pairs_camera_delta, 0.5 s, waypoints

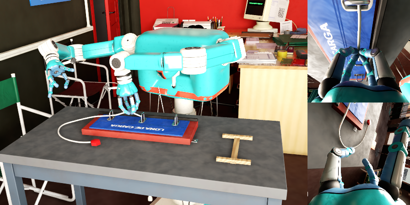R -401 -74 1470, 39 82 -42, -63 -10 -77, 30, tips 0 -22 123, 95 0 110, 0 22 123, -91 0 113. L -94 36 1399, 17 93 31, -44 -21 87, 5, tips 0 10 122, 10 0 122, 0 -9 122, -10 0 122. Base. Camera 578, -4 -94 -34

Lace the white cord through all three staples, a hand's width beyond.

R: position x=+0 y=+0 z=+0 grip=+1 thumb thumb_x=+0 thumb_y=+0 thumb_z=+0 index index_x=+2 index_y=+0 index_z=-2 middle middle_x=+0 middle_y=+0 middle_z=+0 ring ring_x=-4 ring_y=+0 ring_z=-4 | L: position x=+23 y=+12 z=-3 rotation rx=+0.0 ry=-0.1 rz=+0.0 grip=-3 thumb thumb_x=+0 thumb_y=+1 thumb_z=+0 index index_x=-1 index_y=+0 index_z=+0 middle middle_x=+0 middle_y=-1 middle_z=+0 ring ring_x=+1 ring_y=+0 ring_z=+0 | base forward=+0 left=+0 turn_left=+0.0
